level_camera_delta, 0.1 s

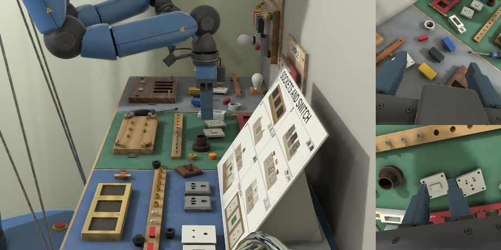R 49 446 1347, 4 100 0, 0 0 100, 30. L -2 358 1722, 44 57 -69, -84 0 -54, 94. Base. Camera 510, 0 34 94, 100 -1 0

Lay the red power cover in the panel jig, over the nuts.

R547499513500500497500 L500500500500500500500 B500500500
